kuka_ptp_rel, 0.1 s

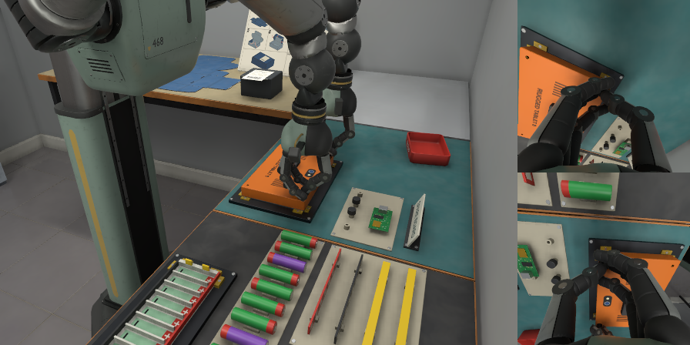R joints 117 20 -128 111 -56 15 -11, 477 -101 56, -2 0 -100, -99 -15 2, 2, tips 0 -5 141, 23 -5 142, 0 15 147, -23 -4 142. L joints 106 25 -112 109 -70 10 14, 478 97 57, -2 -1 -100, 93 37 -2, 2, tips 0 4 142, 23 6 142, 0 -15 147, -23 5 142. Torso joints 663. Base. Camera 668 -723 467, -36 79 -50, 91 41 -1

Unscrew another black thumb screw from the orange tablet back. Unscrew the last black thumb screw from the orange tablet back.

R: PTP_REL {A1 0.12, A2 -0.19, A3 0.11, A4 0.11, A5 -0.25, A6 -0.06, A7 -12.52}
R: GRIP(0.0)
L: PTP_REL {A1 0.01, A2 0.53, A3 0.18, A4 0.49, A5 0.26, A6 -0.40, A7 12.83}
L: GRIP(0.0)
SET_torso({t1 -0.9})
